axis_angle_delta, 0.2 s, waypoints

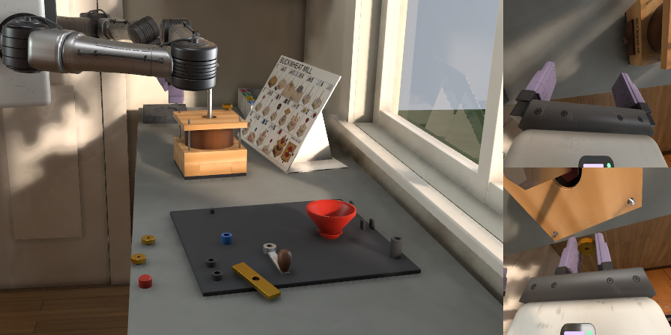R 415 -84 203, 0 -1 -100, -31 -95 1, 27. L 467 165 200, 45 -22 -87, -45 -89 0, 94. Base. Camera -18 -1810 563, 34 89 -30, 94 -35 2

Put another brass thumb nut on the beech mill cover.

right position: 1.4 3.7 0.0; rotation: 0.13 -0.15 -0.98 1.0; gripper: 0.0
left position: 0.0 0.0 0.0
base: 0.0 0.0 0.0
